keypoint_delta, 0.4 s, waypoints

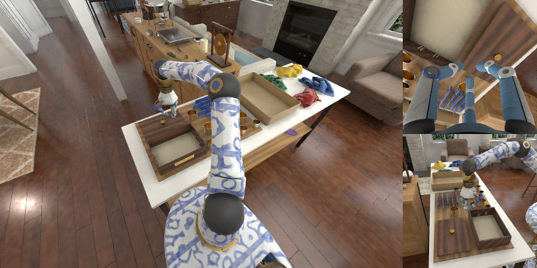R -162 570 611, -1 100 0, -54 0 84, 30, tips 0 -23 147, 20 11 146, -20 11 146. Base. Camera 756, 0 77 64, 100 0 0

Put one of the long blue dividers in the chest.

R500500500503500496498500503t500500500i500500500m500500500 B500484499
